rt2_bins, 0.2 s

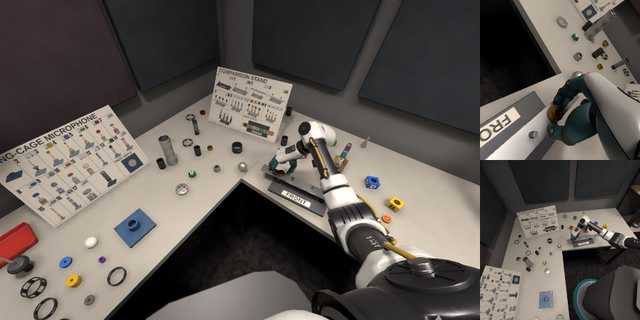R 501 -353 87, 1 -2 -100, 43 90 -1, 36, tips 15 21 124, 23 72 125, 7 73 125, -10 40 66, -22 39 60. Base. Head -18 48. Camera 67 -30 736, 63 -20 -75, -31 -95 0

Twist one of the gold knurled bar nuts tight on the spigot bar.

0 129 128 127 129 128 186 159 128 128 128 128 128 128 128 128 128 128 128 128 128 128 128 128 128 128 128 128
